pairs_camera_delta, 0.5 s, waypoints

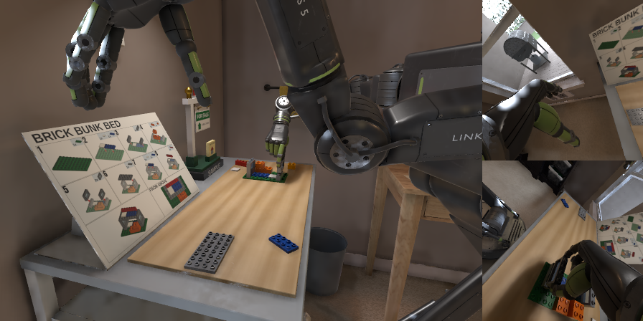R 145 5 982, -2 97 26, -32 24 -92, 38, tips 16 10 124, 15 82 125, 7 45 63, -10 42 56, -22 42 51. L -100 -71 292, 0 96 27, 100 -3 9, 96, tips 15 12 123, 21 -106 124, 4 -106 125, -13 -107 122, -28 -104 102. Base. Camera 348, 0 -96 -27

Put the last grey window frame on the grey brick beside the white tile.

R: position x=-1 y=+4 z=+2 rotation rx=+0.2 ry=+0.1 rz=-0.2 grip=-15 thumb thumb_x=+1 thumb_y=+31 thumb_z=-6 index index_x=+3 index_y=-32 index_z=-7 middle middle_x=+0 middle_y=-1 middle_z=+1 ring ring_x=+0 ring_y=+0 ring_z=+1 little little_x=+0 little_y=+0 little_z=+0 | L: position x=-1 y=+0 z=+0 rotation rx=+0.1 ry=+0.0 rz=-0.1 | base forward=+0 left=+0 turn_left=+0.0
